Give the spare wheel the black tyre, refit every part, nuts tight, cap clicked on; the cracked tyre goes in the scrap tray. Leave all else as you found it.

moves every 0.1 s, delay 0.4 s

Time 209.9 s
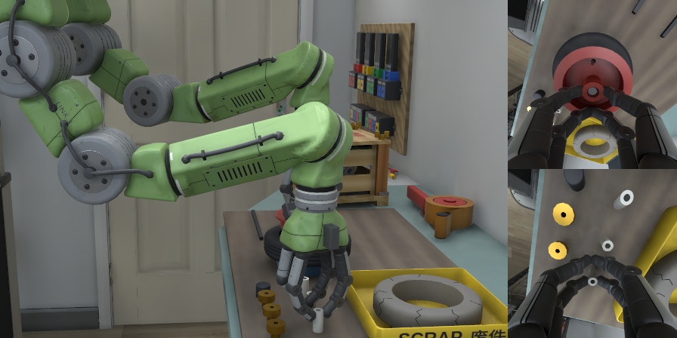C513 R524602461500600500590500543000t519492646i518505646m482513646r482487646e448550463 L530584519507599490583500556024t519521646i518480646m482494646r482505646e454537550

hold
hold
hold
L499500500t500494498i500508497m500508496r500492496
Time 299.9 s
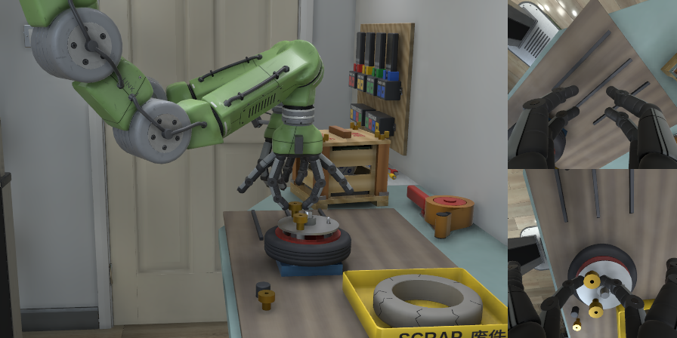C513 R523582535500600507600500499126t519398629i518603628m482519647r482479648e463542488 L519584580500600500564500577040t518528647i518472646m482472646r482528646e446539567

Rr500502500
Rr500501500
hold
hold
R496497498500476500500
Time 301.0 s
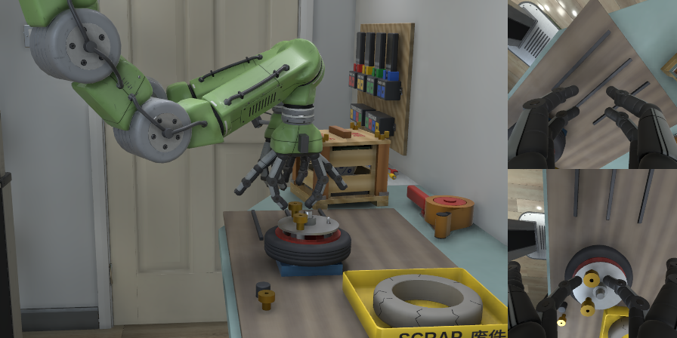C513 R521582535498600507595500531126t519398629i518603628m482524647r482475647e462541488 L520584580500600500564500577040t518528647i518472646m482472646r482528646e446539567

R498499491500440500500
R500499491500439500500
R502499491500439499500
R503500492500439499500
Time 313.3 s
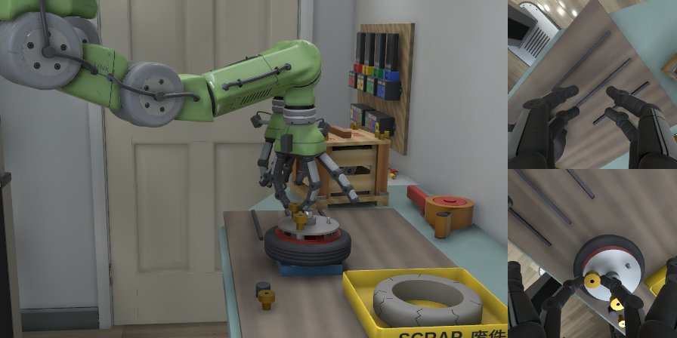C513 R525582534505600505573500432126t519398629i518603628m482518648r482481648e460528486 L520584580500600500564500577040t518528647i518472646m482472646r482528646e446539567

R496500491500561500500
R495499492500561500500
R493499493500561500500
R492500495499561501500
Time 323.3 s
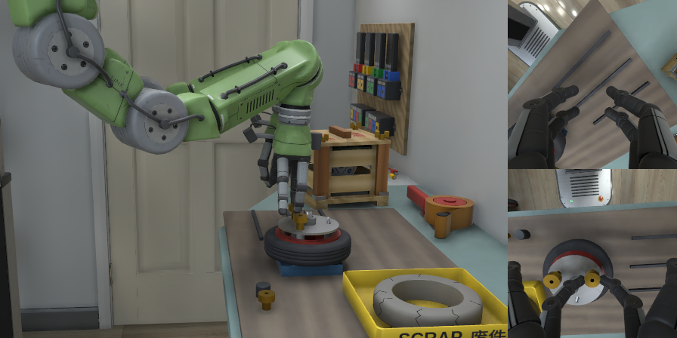C513 R518582531493600500506500600126t519398629i518603628m482517648r482481648e462538487 L519584580500600500564500577040t518528647i518472646m482472646r482528646e446540567

R507499503500561500500
R507499501500557500500
R505500500500536500500
R501500500500514500500
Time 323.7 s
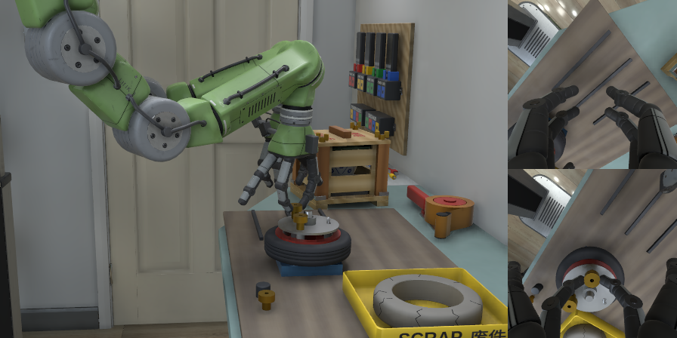C513 R520583535496600506580500560126t519398629i518603628m482517648r482481648e462541487 L520584580500600500564500577040t518528647i518472646m482472646r482528646e446540567

hold
hold
Rm500508500r500496500
Rm500506499r500493500
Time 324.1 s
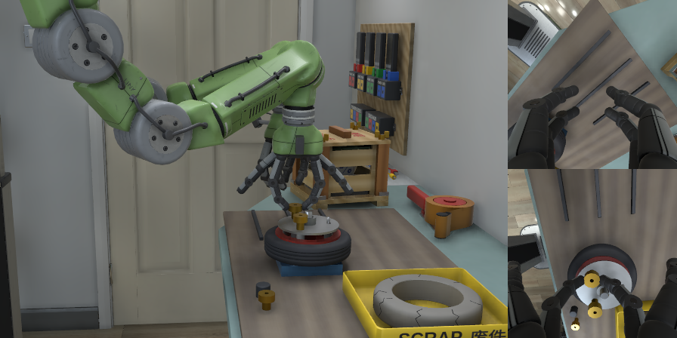C513 R523583535500600507600500500126t519398629i518603628m482517648r482481648e463542488 L520584580500600500564500577040t518528647i518472646m482472646r482528646e446540567

Rm500506499r500492500
Rm500506500r500495500
Rm500503500r500500499
Rm500501500
Rr500502499
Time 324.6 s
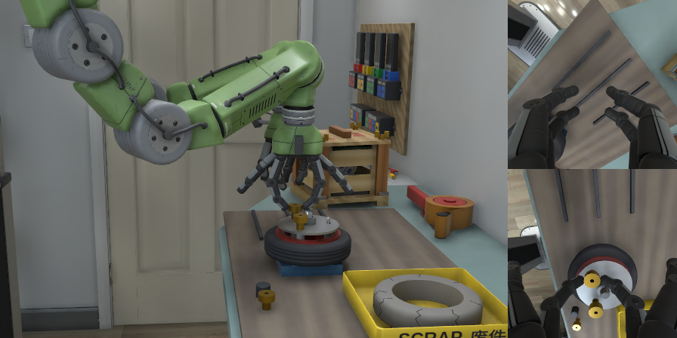C513 R523583535500600507600500500126t519398629i518603628m482521648r482478648e463542488 L520584580500600500564500577040t518528647i518472646m482472646r482528646e446540567

Rm500499499
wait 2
R496497498501476500500
R492495497501452500500
R490496496500440499500
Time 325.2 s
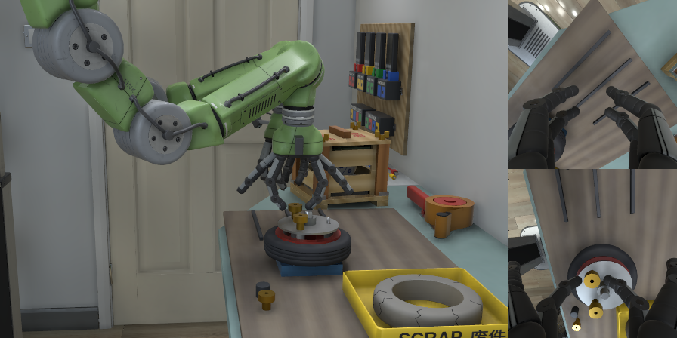C513 R523583535500600507600500500126t519398629i518603628m482524647r482475647e463542488 L520584580500600500564500577040t518528647i518472646m482472646r482528646e446540567

R491499495500440499500
R493499493500439500500
R495499492500439500500
R497500491500439500500
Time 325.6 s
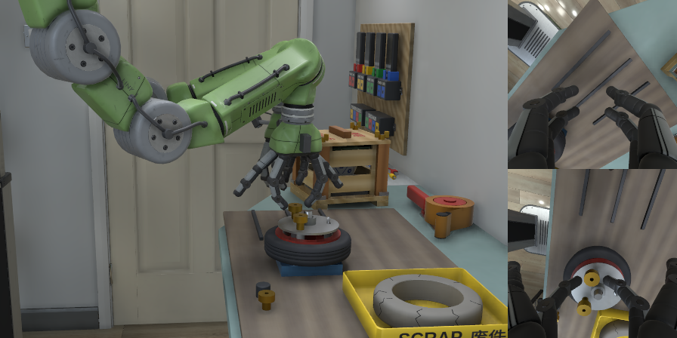C513 R521582535497600507591500542126t519398629i518603628m482524646r482475647e463541488 L520584580500600500564500577040t518528647i518472646m482472646r482528646e446540567

R498500491500440500500
R500499490500439500500
R502499491500439499500
R504499492500439499500
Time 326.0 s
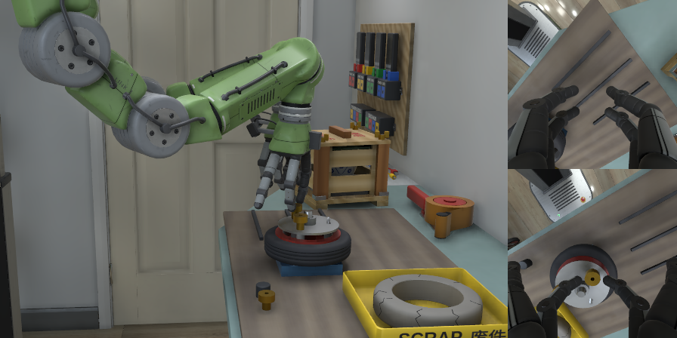C513 R518581532493600502527500596126t519398629i518603628m482524646r482475647e462539487 L520584580500600500564500577040t518528647i518472646m482472646r482528646e446540567

R504500493500440500500
R506500495500439500500
R507499496500439499500
R507499498500440499500
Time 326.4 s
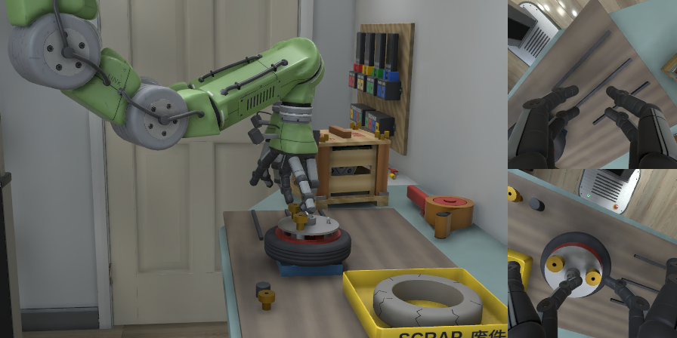C513 R519581529494600496444500583126t519398629i518603628m482524646r482476647e461536487 L520584580500600500564500577040t518528647i518472646m482472646r482528646e446540567

R507499500500440500500
R507499501500440500500
R507499503501439499500
R505499505501439499500
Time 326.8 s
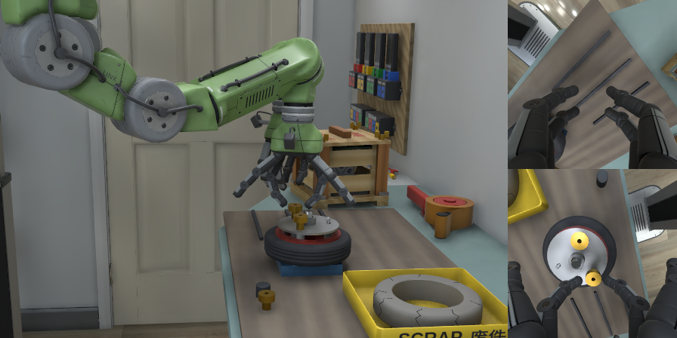C513 R522581527499600493400500510126t519398629i518603628m482524646r482476647e461533487 L520584580500600500564500577040t518528647i518472646m482472646r482528646e446540567

R504500506501440500500
R502499507500440500500
R501499507501439499500
R499499507501439499500
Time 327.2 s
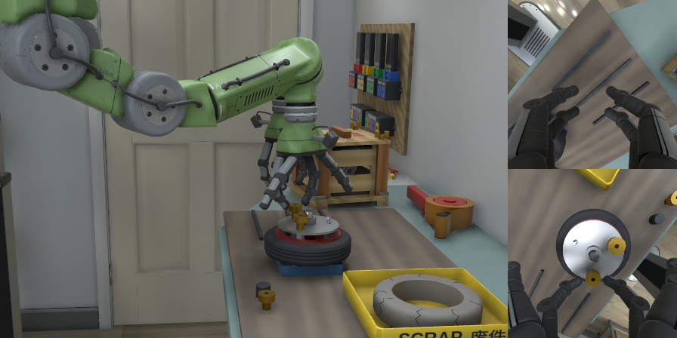C513 R526581528505600495428500430126t519398629i518603628m482524646r482476647e461531486 L520584580500600500564500577040t518528647i518472646m482472646r482528646e446540567

R497500507501440499500
R495501507500440499500
R494502506500443500500
R496502503500463500500
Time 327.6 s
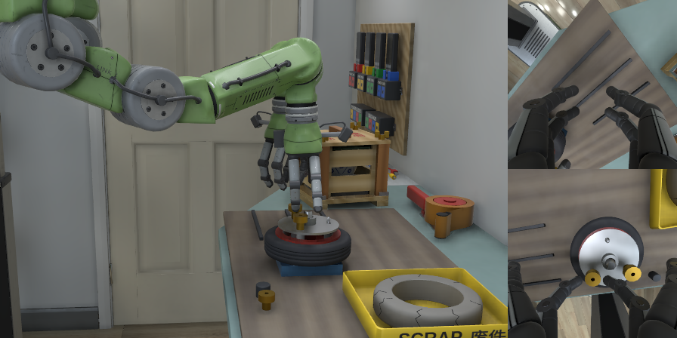C513 R527581531507600501507500400126t519398629i518603628m482524646r482476647e460529486 L520584580500600500564500577040t518528647i518472646m482472646r482528646e446540567

Rm500501501
hold
R499499499
Rm500492500r500507500
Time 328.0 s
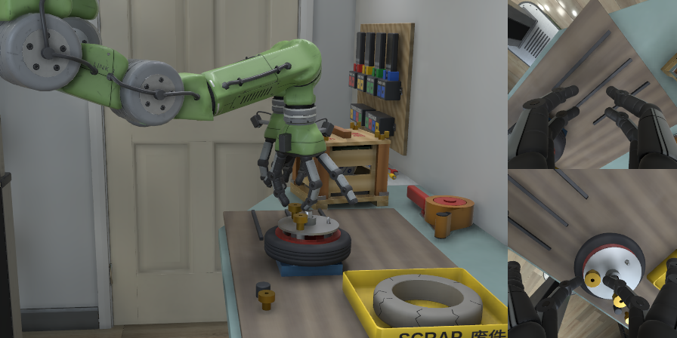C513 R525582534504600505577500437126t519398629i518603628m482524646r482476647e460527486 L519584580500600500564500577040t518528647i518472646m482472646r482528646e446540567

hold
Rm500492499r500508500
Rm500493499r500508499
Rm500491498r500509499
Rr500510498
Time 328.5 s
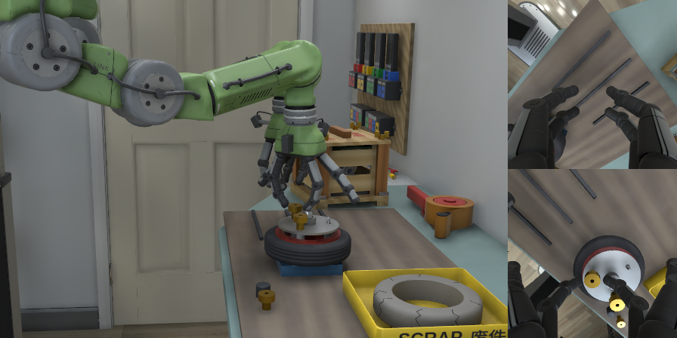C513 R525582535504600506580500441126t519398629i518603628m482523647r482477647e460527486 L520584580500600500564500577040t518528647i518472646m482472646r482528646e446540567

Rm500490497r500511497
Rm500489497r500512496
Rm500488496
Rr500512496
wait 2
R501500496500523500500e500499499
R504500493500548500500
R504500492500560500500
R502500491500561500500
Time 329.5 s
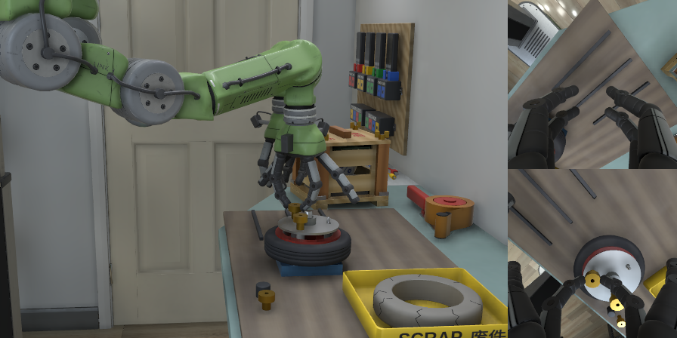C513 R525582535504600506580500440126t519398629i518603628m482518648r482481648e460526486 L520584580500600500564500577040t518528647i518472646m482472646r482528646e446540567

R500500491500561500500
R499500491500561500500
R497500491499560500500
R495499492499560500500
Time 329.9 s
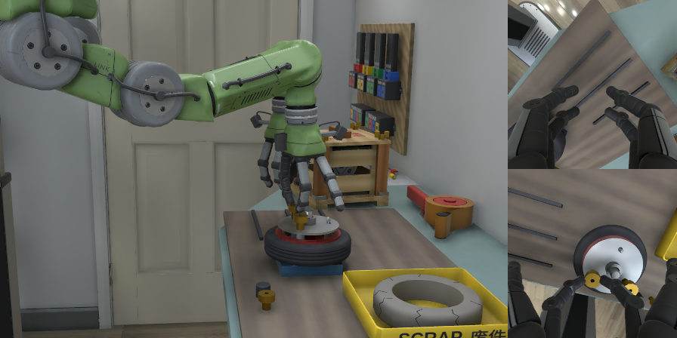C513 R527582532506600502528500404126t519398629i518603628m482518647r482482648e460527486 L519584580500600500564500577040t518528647i518472646m482472646r482528646e446539567

R493500493499561500500
R492500494500561500500
R491499496500561500500
R491500498500560501500
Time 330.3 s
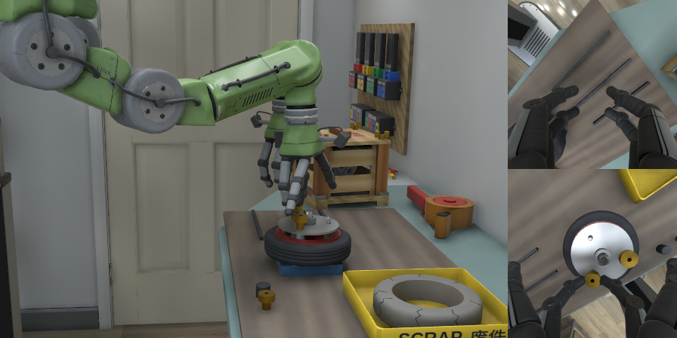C513 R526582529506600497445500417126t519398629i518603628m482518647r482482648e460530486 L520584580500600500564500577040t518528647i518472646m482472646r482528646e446539567

R491500500500560501500
R491499502500561501500
R492499503499561500500
R493499505499560500500
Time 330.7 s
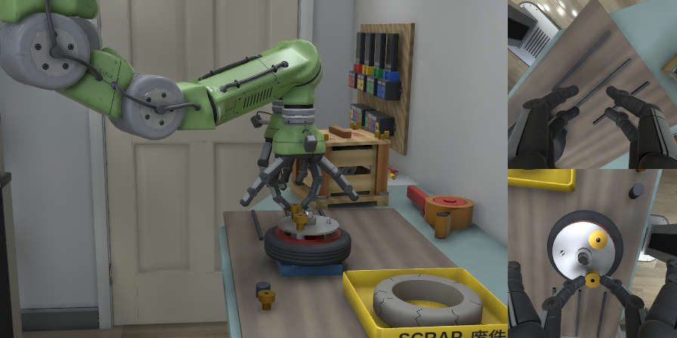C513 R523582527501600494401500489126t519398629i518603628m482518647r482482648e460532486 L520584580500600500564500577040t518528647i518472646m482472646r482528646e446539567

R494500506500560501500
R496500507501561501500
R498500508500561500500
R499499508500561500500
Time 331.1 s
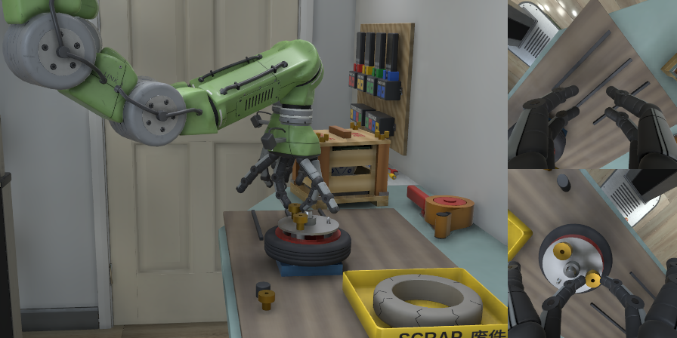C513 R519582528496600495427500569126t519398629i518603628m482519648r482482648e461535486 L520584580500600500564500577040t518528647i518472646m482472646r482528646e446539567

R501499508500561501500
R502499507500561501500
R504499506500561500500
R505500505500561500500
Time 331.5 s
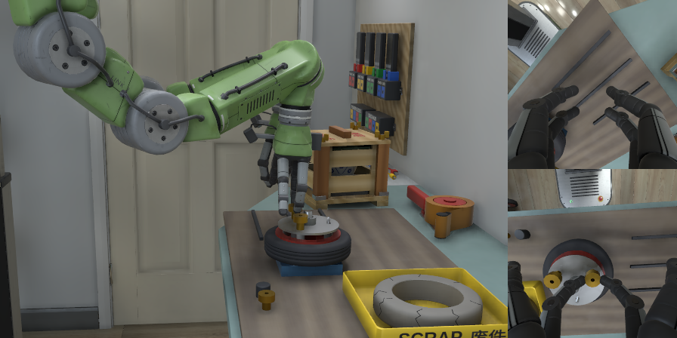C513 R518583531493600500505500600126t519398629i518603628m482518647r482482648e461538487 L520584580500600500564500577040t518528647i518472646m482472646r482528646e446539567

R506499503500561500500
R506499503501557500500
R503499503501537500500m500495499r500510497
R501499501500515500500m500492498
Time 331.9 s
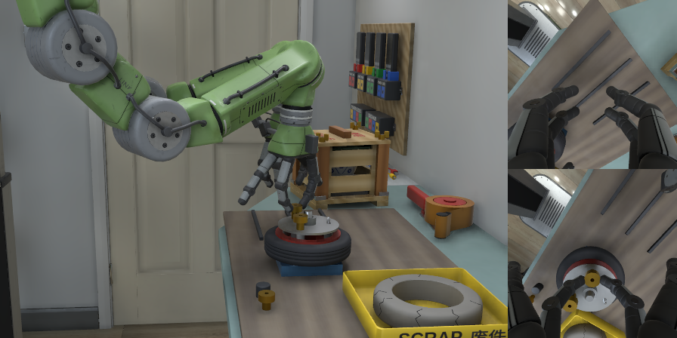C513 R520582534496600505580500560126t519398629i518603628m482518647r482481648e462541487 L520584580500600500564500577040t518528647i518472646m482472646r482528646e446540567

Rm500489496
Rm500488495
Rm500497498r500494500
Rm500502498r500493499
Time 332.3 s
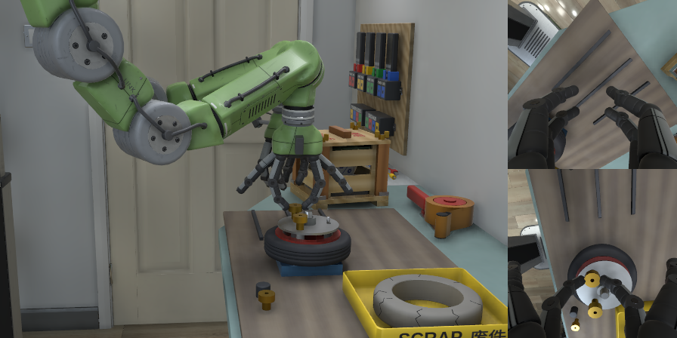C513 R522582535500600508600500500126t519398629i518603628m482519648r482481648e462542488 L519584580500600500564500577040t518528647i518472646m482472646r482528646e446540567

Rm500506499r500493499
Rm500508500r500495500
Rm500507501r500499500
Rm500502501r500502500
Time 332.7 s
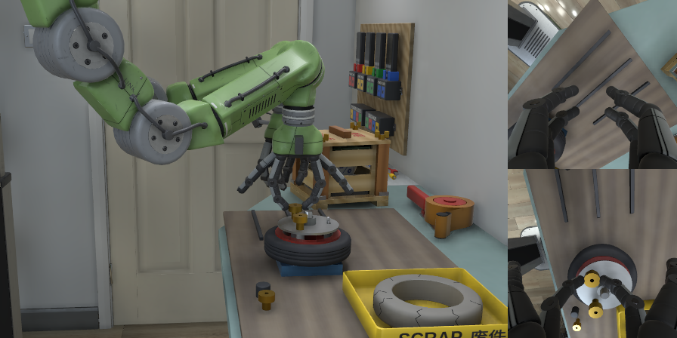C513 R523583535500600507600500499126t519398629i518603628m482518647r482479648e463542488 L520584580500600500564500577040t518528647i518472646m482472646r482528646e446539567

hold
Rm500499500
hold
Rr500500499
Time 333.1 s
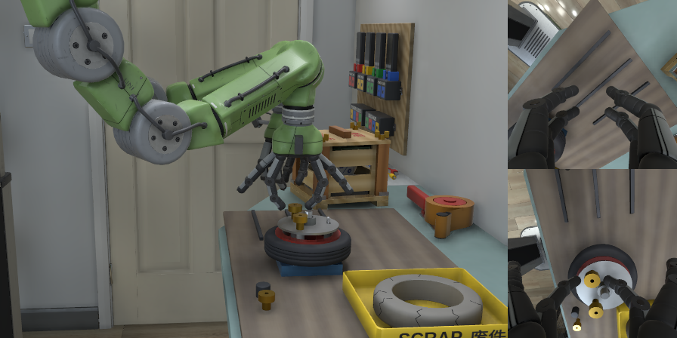C513 R523582535500600507600500499126t519398629i518603628m482526647r482474647e463542488 L519584580500600500564500577040t518528647i518472646m482472646r482528646e446539567

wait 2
R499492499
R498484498500498500500
R496481493500490500500
R493484486500478500500
R488492476500463500500
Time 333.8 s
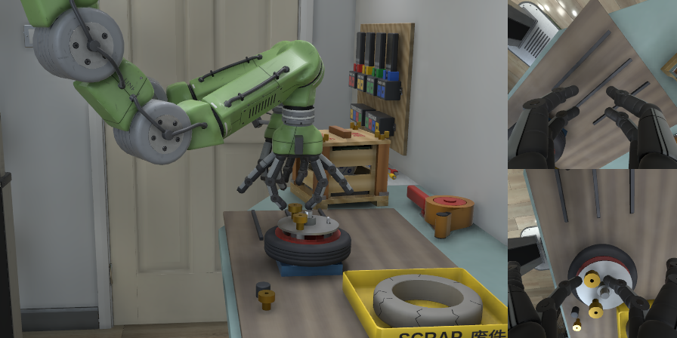C513 R523582535500600507600500499126t519398629i518603628m482525647r482476646e463542488 L520584580500600500564500577040t518528647i518472646m482472646r482528646e446539567

R484500467500452500500
R483504462500446500500
R484505461500444500500
R486505460500444500500
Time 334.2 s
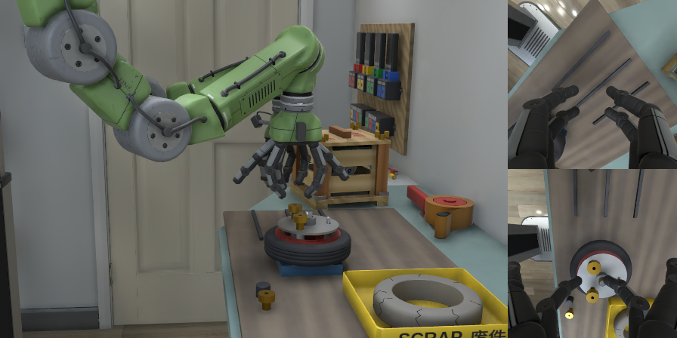C513 R521576532499600507598500521126t519398629i518603628m482525647r482475646e463541487 L520584581500600500564500577040t518528647i518472646m482472646r482528646e446539567

R487506459500444500500
R489506459500444500500
R490506459499445500500
R491505459499445499500
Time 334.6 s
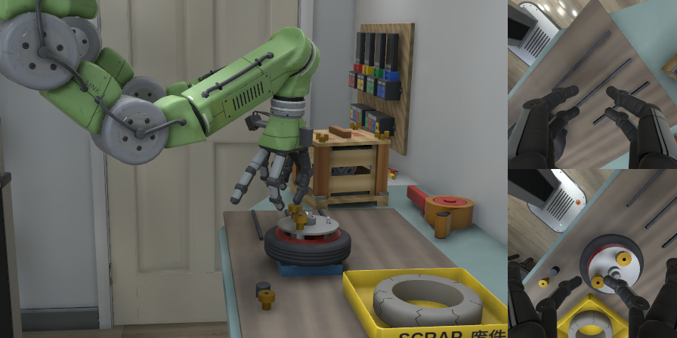C513 R514577516494600505556499583126t519398629i518603628m482525647r482475646e455540479 L519584580500600500564500577040t518528647i518472646m482472646r482528646e446539567

R492505460500445499500
R494505460500444500500
R495506461499444500500
R497507463499444499500
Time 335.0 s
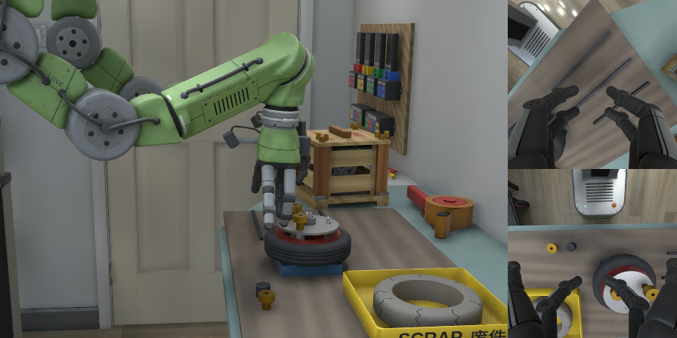C513 R510580499493600499481499598126t519398629i518603628m482525647r482475646e446537471 L520584580500600500564500577040t518528647i518472646m482472646r482528646e446539567

R497511465499446499500
R498525470499452499500
R498537477500462499500
R498538486500477500500
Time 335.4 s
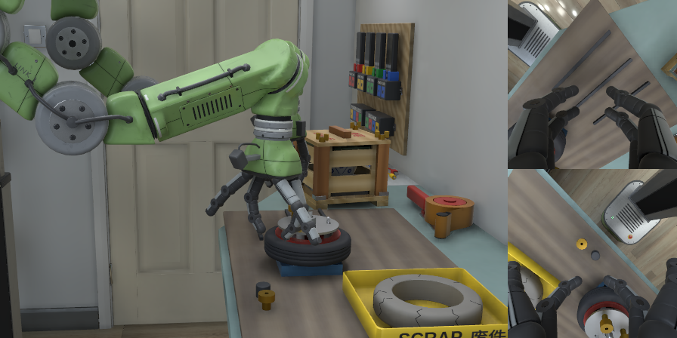C513 R508582483496600495416499554126t519398629i518603628m482525647r482475646e438534466 L519584580500600500564500577040t518528647i518472646m482472646r482528646e446539567

R499529494500490500500
R500516499
Re498485499
Re498483499
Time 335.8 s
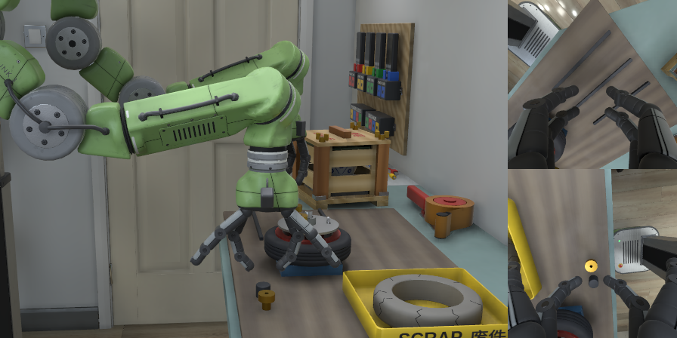C513 R507593471500600494400500495126t519398629i518603628m482525647r482475646e432535464 L519584580500600500564500577040t518528647i518472646m482472646r482528646e446539567

R498499500500500499500
hold
hold
hold
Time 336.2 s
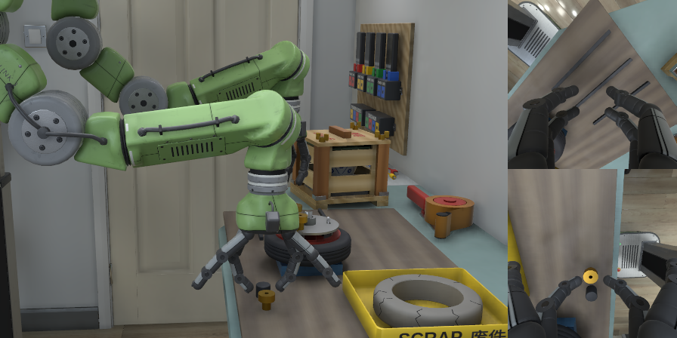C513 R508599471500600494400499490126t519398629i518603628m482525647r482475646e431537464 L520584580500600500564500577040t518528647i518472646m482472646r482528646e446539567

R501504500
R502509501499500500500
R502510501
R500507500
hold
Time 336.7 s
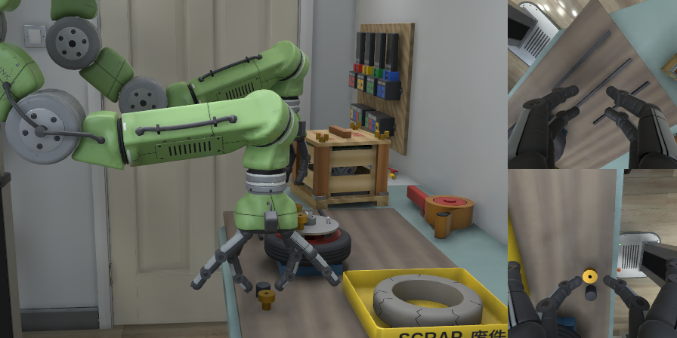C513 R507599471501600494400500490126t519398629i518603628m482525647r482475646e430537464 L519584580500600500564500577040t518528647i518472646m482472646r482528646e446539567

hold
hold
Rm500493500r500506501
hold
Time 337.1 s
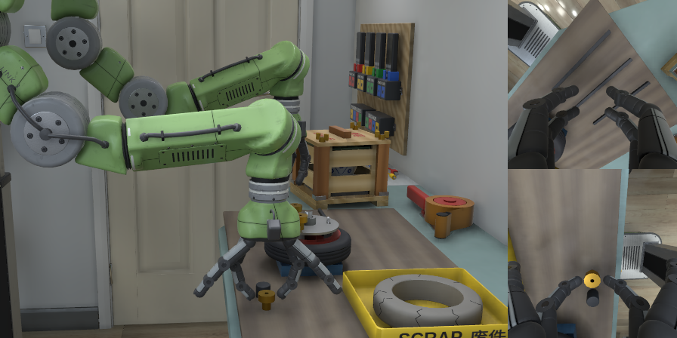C513 R508603471500600493400500490126t519398629i518603628m482525647r482475646e432538464 L520584580500600500564500577040t518528647i518472646m482472646r482528646e446539567

R500500500m500492500r500507500
Rm500494499r500506499
Rm500493499r500509498
Rm500491498
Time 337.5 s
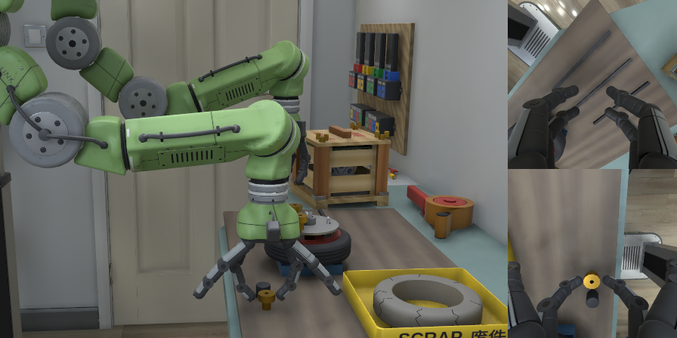C513 R508603471501600493400500490126t519398629i518603628m482522647r482478647e431538464 L519584580500600500564500577040t518528647i518472646m482472646r482528646e446539567

hold
Rm500490498
Rm500489497
Rm500488496
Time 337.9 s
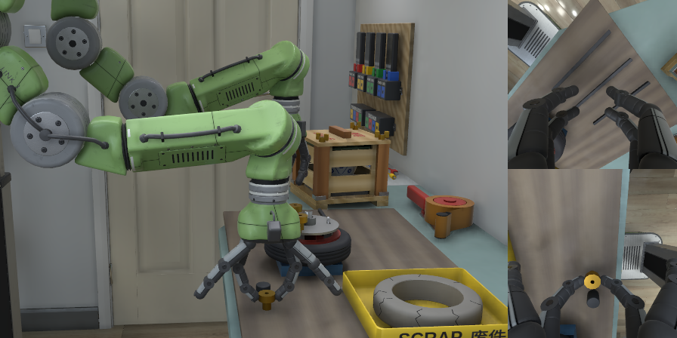C513 R508603471501600493400500490126t519398629i518603628m482518647r482481647e432538464 L520584580500600500564500577040t518528647i518472646m482472646r482528646e446539567

hold
hold
hold
R499494500
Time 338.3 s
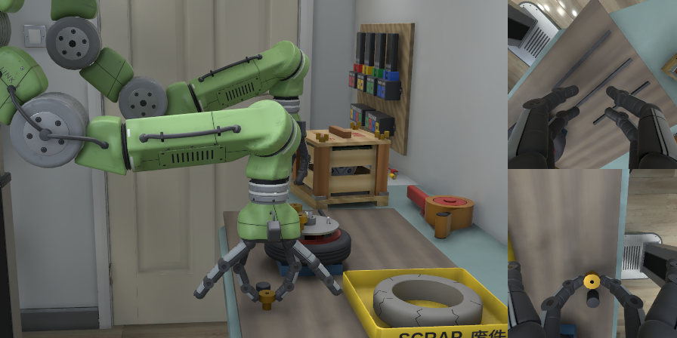C513 R508603471501600493400500490126t519398629i518603628m482517648r482480648e432538464 L519584580500600500564500577040t518528647i518472646m482472646r482528646e446539567

R499487500
R499476500
R499467500500499500500
R502455503500496500500
R506449508500489500500
R514454519500475500500
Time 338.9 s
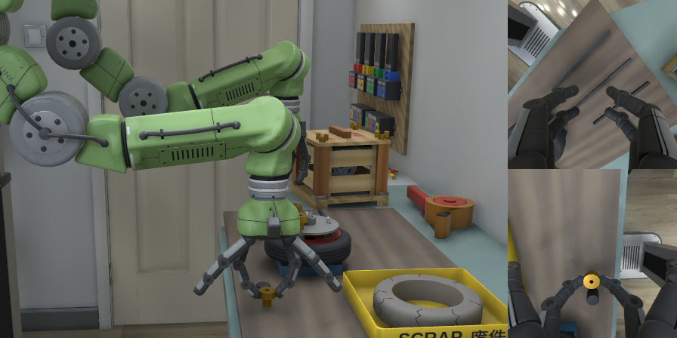C513 R508601471501600493400500490126t519398629i518603628m482517647r482480648e431537464 L520584580500600500564500577040t518528647i518472646m482472646r482528646e446539567

R521465530500460501500
R527479537500451501500
R528491541500448500500 L500500500
R527498543501447499500
